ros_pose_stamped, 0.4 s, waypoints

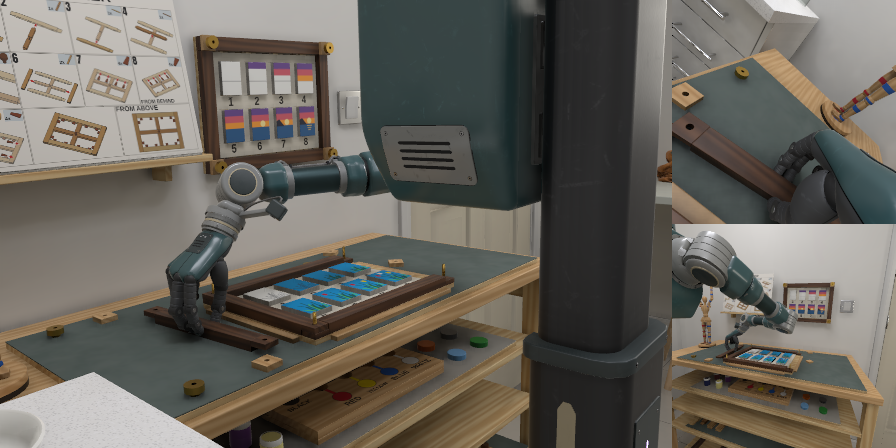R 465 91 33, 0 0 -100, -10 100 0, 23, tips 15 27 124, 23 65 126, 6 65 125, -10 41 65, -22 39 59. Base. Camera -322 611 357, 68 -71 -19, -73 -69 -4
pose: {position: {x: 0.4654, y: 0.0914, z: 0.0326}, orientation: {x: -0.049, y: 0.999, z: 0.001, w: 0.001}}
gripper: {position: 0.0233}
thumb: {thumb_x: 0.0149, thumb_y: 0.0267, thumb_z: 0.1242}
index: {index_x: 0.0234, index_y: 0.0648, index_z: 0.1256}
middle: {middle_x: 0.0061, middle_y: 0.0651, middle_z: 0.1251}
ring: {ring_x: -0.0100, ring_y: 0.0407, ring_z: 0.0652}
little: {little_x: -0.0216, little_y: 0.0393, little_z: 0.0591}
base: {forward: 0.0000, left: 0.0000, turn_left: 0.000}

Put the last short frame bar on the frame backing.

pose: {position: {x: 0.4651, y: 0.0874, z: 0.0469}, orientation: {x: -0.049, y: 0.999, z: 0.001, w: 0.001}}
gripper: {position: 0.0072}
thumb: {thumb_x: 0.0188, thumb_y: 0.0628, thumb_z: 0.1092}
index: {index_x: 0.0214, index_y: 0.0463, index_z: 0.1191}
middle: {middle_x: 0.0050, middle_y: 0.0481, middle_z: 0.1169}
ring: {ring_x: -0.0100, ring_y: 0.0406, ring_z: 0.0609}
little: {little_x: -0.0205, little_y: 0.0404, little_z: 0.0554}
base: {forward: 0.0000, left: 0.0001, turn_left: 0.000}
